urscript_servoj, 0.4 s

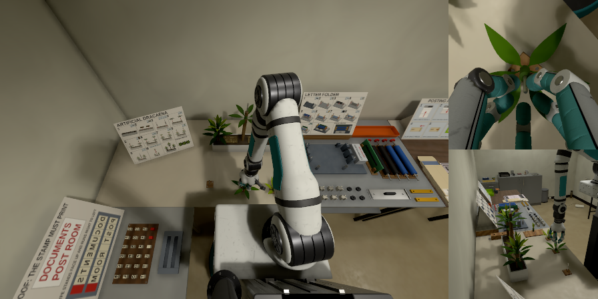R joints -9 55 128 1 -3 -68, 387 52 95, -1 0 -100, 24 97 0, 23, tips 0 -20 147, 19 -6 147, 11 16 146, -11 16 146, -18 -6 147. Torso joints 866. Base. Head 0 57. Camera 13 188 1048, 54 0 -84, 0 -100 0
servoj([-0.1564, 0.9608, 2.2306, 0.0176, -0.0463, -1.1859])
rq_move(218)
set_thumb([0.000, -0.020, 0.147])
set_index([0.019, -0.006, 0.147])
set_middle([0.011, 0.016, 0.146])
set_ring([-0.011, 0.016, 0.146])
set_little([-0.018, -0.006, 0.147])
set_torso([0.866])
set_base([0.000, 0.000, 0.0000])
set_head([-0.0008, 1.0004])

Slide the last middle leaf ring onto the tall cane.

servoj([-0.1742, 1.0243, 2.1869, 0.0421, -0.0740, -1.1927])
set_thumb([0.000, -0.019, 0.147])
set_middle([0.012, 0.015, 0.146])
set_ring([-0.011, 0.016, 0.147])
set_little([-0.019, -0.006, 0.147])
set_base([0.000, 0.000, 0.0005])
